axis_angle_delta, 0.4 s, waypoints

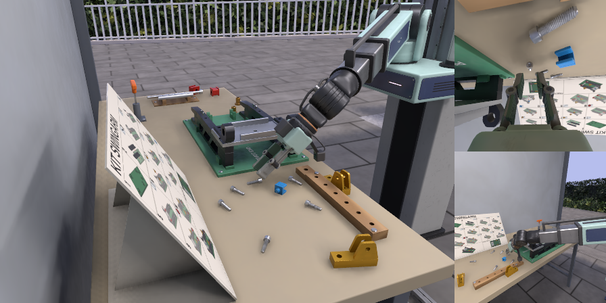R 700 314 841, 70 -9 -70, 12 99 0, 25. Base. Camera 1010 989 1237, -28 -86 -43, -95 32 -3

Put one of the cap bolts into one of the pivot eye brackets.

position: 0.0 0.0 -2.1; rotation: 0.16 0.13 -0.98 0.5; gripper: 2.5
base: 0.0 0.0 0.0
